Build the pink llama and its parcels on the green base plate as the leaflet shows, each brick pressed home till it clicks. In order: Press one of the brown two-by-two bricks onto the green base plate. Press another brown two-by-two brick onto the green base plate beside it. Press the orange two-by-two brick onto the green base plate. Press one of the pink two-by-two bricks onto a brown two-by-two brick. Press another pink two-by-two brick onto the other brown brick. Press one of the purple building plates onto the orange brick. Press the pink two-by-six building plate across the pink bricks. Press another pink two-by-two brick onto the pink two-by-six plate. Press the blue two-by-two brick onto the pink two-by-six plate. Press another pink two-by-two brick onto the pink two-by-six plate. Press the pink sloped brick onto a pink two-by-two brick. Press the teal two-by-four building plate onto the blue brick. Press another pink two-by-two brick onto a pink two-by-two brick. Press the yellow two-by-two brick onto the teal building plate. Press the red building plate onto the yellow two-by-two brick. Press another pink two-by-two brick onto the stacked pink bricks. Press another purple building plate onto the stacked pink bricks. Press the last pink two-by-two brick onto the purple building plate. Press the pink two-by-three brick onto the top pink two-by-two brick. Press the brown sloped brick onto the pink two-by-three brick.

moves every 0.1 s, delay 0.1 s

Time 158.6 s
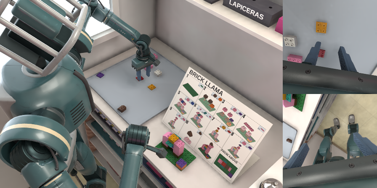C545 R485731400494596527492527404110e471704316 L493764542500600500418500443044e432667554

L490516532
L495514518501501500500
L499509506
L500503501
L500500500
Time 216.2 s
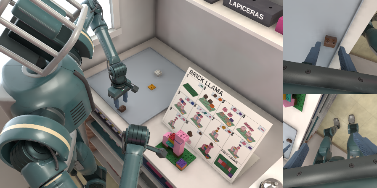C545 R485731400494596527492527404110e471704316 L467771500500600500432500427044e436672553

L500514500
L499511501
L500506500
L500502500
hold
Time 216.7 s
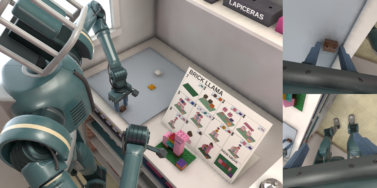C545 R485731400494596527492527404110e471704316 L467777500500600500432500427044e438676553

L500500500501500500460
L500500500501500500460
L500500500500500500460
L500500500500500500466
hold
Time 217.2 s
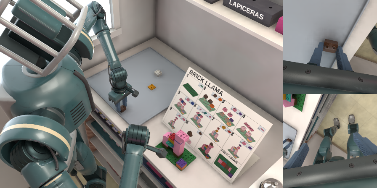C545 R485731400494596527492527404110e471704316 L467777500500600500432500427031e439676552

hold
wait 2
L500492500
L501482499
L505472494500505500500
L510468489500511501500
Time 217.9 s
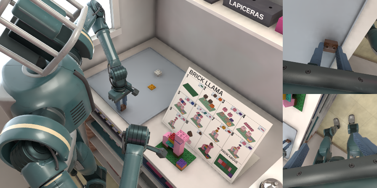C545 R485731400494596527492527404110e471704316 L467774500500600500432501427030e437674553

L512473488500515501500
L512482488500518500500
L512488488500519500500
L512490487500520500500
L512491487500519500500
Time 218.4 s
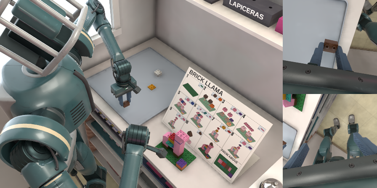C545 R485731400494596527492527404110e471704316 L473762494500600500413500451030e440674552

L512491487500519500500e516504496
L512492487500519500500
L513492487500520501500
L512493487500520501500
L513493487500519500500
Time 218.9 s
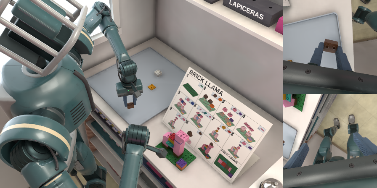C545 R485731400494596527492527404110e471704316 L479758488500600500402500481030e447676551

L513494487500519500500
L512494487500519500500
L513493487499519500500
L513493487500519500500
L513493487500519500500
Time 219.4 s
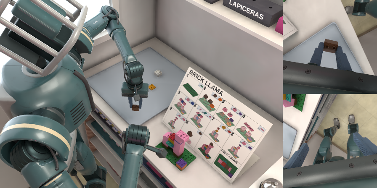C545 R485731400494596527492527404110e471704316 L485754481500600500401500516030e456679547

L512494486500520500500
L512494487500519500500e518499491
L513493487500519500500
L513493487500519500500
L513494487500520500500
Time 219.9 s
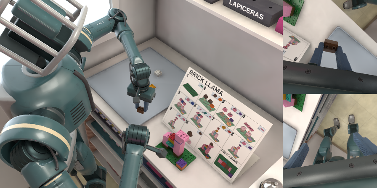C545 R485731400494596527492527404110e471704316 L492751474500600500413500549030e465680543

L513494487500520500500
L512493487500519500500
L512493486500519500500
L513493486500519500500
L513493487500519500500
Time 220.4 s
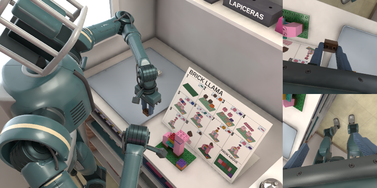C545 R485731400494596527492527404110e471704316 L499747467500600500438500578030e475680536

L513493487500519500500
L512494487500520500500
L513494487500520500500
L512494487500519500500
L512493487500519500500
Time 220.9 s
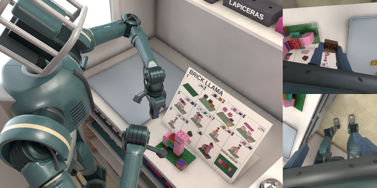C545 R485731400494596527492527404110e471704316 L505744461500600500465500594030e480679531

L513493487500519500500
L513493487500519500500
L513494486500520500500
L513493487500520500500e512493487
L512493487500520500500
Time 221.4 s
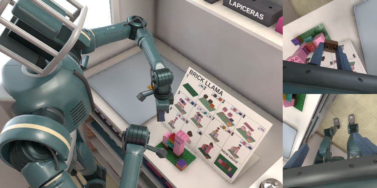C545 R485731400494596527492527404110e471704316 L512741454500600500500500600030e487678524

L512493487500519500500
L512494487500519500500
L513494487500519500500
L513494486500519500500
L513495486500519500500
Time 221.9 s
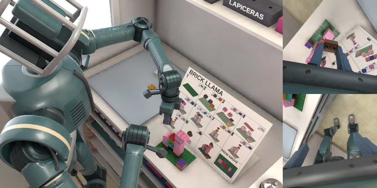C545 R485731400494596527492527404110e471705316 L519737446500600500538500593030e493675516

L513495487500520500500
L513495487500520500500
L515496484499519499500
L517498482499518499500
L515504484500513500500
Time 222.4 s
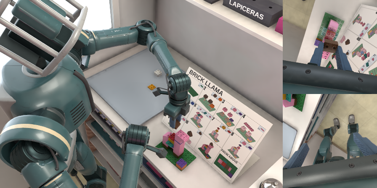C545 R485731400494596527492527404110e471705316 L525735440500600500565500576030e497674509

L512509488500508500500
L506509494
hold
hold
hold
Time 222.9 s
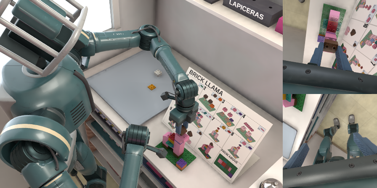C545 R485731400494596527492527404110e471705316 L530738435500600500574500567030e499675503

hold
L500503500501500501500
L499506500
L499505500500500501500
hold
hold
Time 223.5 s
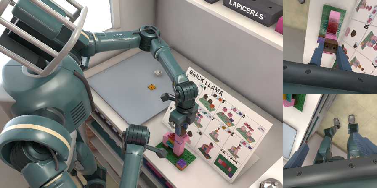C545 R485731400494596527492527404110e471705316 L530739435499600500574500567030e499676503

hold
hold
L500503500
L500506500
L500508500
L500508501
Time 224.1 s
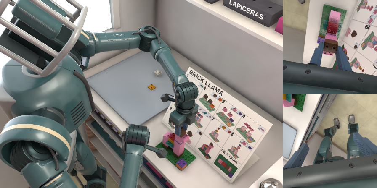C545 R485731400494596527492527404110e471705316 L530740435499600500574501567030e499677503

L500510501
L500511501
hold
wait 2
L499505501
L499501501501500500512
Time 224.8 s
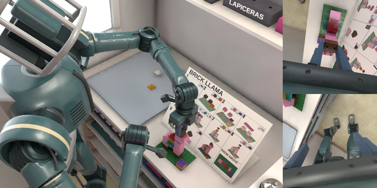C545 R485731400494596527492527404110e471705316 L530741435499600500574501567030e499677503

L500500501
hold
L500499500
L500498500
L500492500
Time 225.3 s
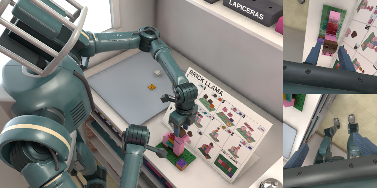C545 R485731400494596527492527404110e471705316 L530741435499600500574501567042e499677503

L500484501
L497472507500499500500
L494464516500498500500
L491467531500495500500
L487477543500493500500
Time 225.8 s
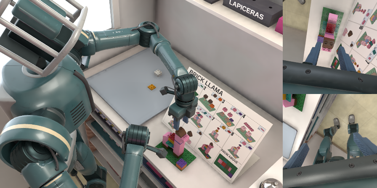C545 R485731399494596527492527404110e471705316 L528729439499600500573500569042e497670510

L484486549499491501500
L483490551500491501500
L484493550500492500500
L486494547500492500500e468493536
L489496535
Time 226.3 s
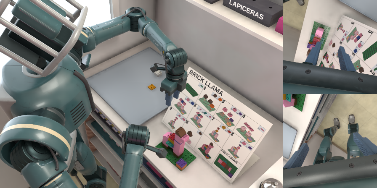C545 R485731400494596527492527404110e471705316 L521722462499600500563501578042e485668528

L493497522501497501500
L496499511
hold
L500500500
hold
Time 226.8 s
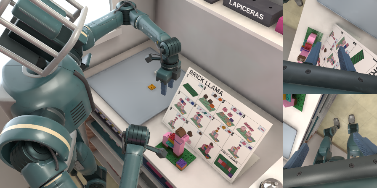C545 R485731399494596527492527404110e471705316 L518721473499600500558501581042e477667536

hold
hold
hold
hold
hold
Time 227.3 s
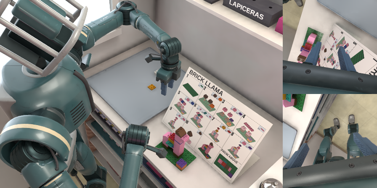C545 R485731400494596527492527404110e471705316 L518721473499600500558500581042e477667536

hold
hold
hold
hold
hold
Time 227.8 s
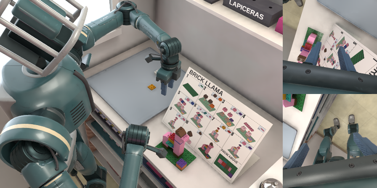C545 R485731400494596527492527404110e471705316 L518721473499600500558500581042e477667536

done
